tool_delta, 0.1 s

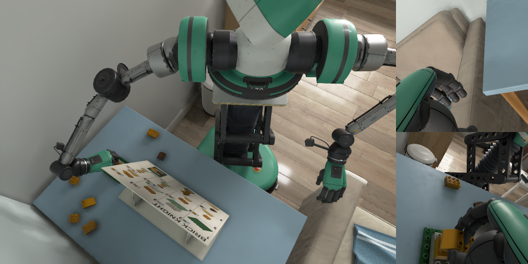R -399 985 378, 5 99 12, 83 -11 55, 19, tips 18 28 124, 23 69 126, 6 56 122, -10 43 56, -22 42 51. L 412 968 250, -4 99 -16, 15 17 97, 46, tips 15 -17 124, 21 -77 125, 4 -78 125, -12 -78 122, -27 -80 109. Base. Camera 1782, -4 89 46, 100 4 0

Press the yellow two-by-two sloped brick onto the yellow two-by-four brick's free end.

R498498513500501500484t501529489i498481494m499493497r500500500l500500500 L501499500500500500501t500500500i500500500m500499500r500500500l500500500 B500500500
